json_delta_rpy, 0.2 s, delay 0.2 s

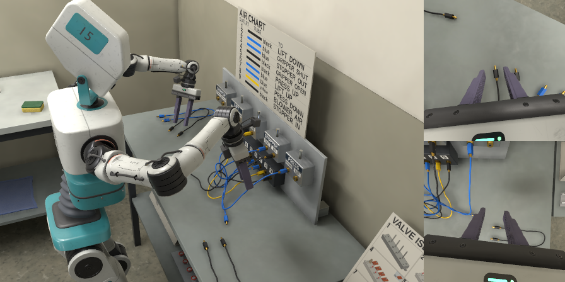R 480 -349 1079, 28 -4 -96, -14 -99 0, 45. L 506 371 920, -31 -24 -92, -61 80 0, 45. Base. Camera -124 -1472 2010, 34 78 -52, 92 -39 1

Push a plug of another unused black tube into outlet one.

{}
